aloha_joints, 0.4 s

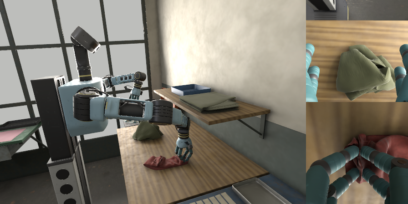R joints 81 15 -115 66 -88 61 53, 522 -86 18, 0 0 -100, -100 0 0, 0, tips 19 -4 131, 19 11 131, -19 13 131, -19 -3 132. L joints 81 80 -74 125 110 -112 -41, 296 310 271, -37 0 -93, 0 100 1, 112, tips 19 66 131, 19 -66 131, -19 -66 131, -19 66 131. Torso joints 692. Base. Camera 164 -855 589, 24 94 -25, 96 -26 -8
[1.420, 1.399, -1.288, 2.188, 1.913, -1.960, -0.708, 1.00, 0.019, 0.066, 0.131, 0.019, -0.066, 0.131, -0.019, -0.066, 0.131, -0.019, 0.066, 0.131, 1.409, 0.262, -2.010, 1.159, -1.529, 1.065, 0.921, 0.00, 0.019, -0.004, 0.131, 0.019, 0.011, 0.131, -0.019, 0.013, 0.131, -0.019, -0.003, 0.132, 0.692, 0.000, 0.000, 0.000]

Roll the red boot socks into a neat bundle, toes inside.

[1.420, 1.401, -1.288, 2.190, 1.914, -1.960, -0.708, 1.00, 0.019, 0.066, 0.131, 0.019, -0.066, 0.131, -0.019, -0.066, 0.131, -0.019, 0.066, 0.131, 1.516, 0.361, -2.087, 1.464, -1.746, 0.971, 1.212, 0.01, 0.019, 0.018, 0.117, 0.019, -0.021, 0.111, -0.019, -0.020, 0.111, -0.019, 0.030, 0.108, 0.692, 0.000, 0.000, 0.000]
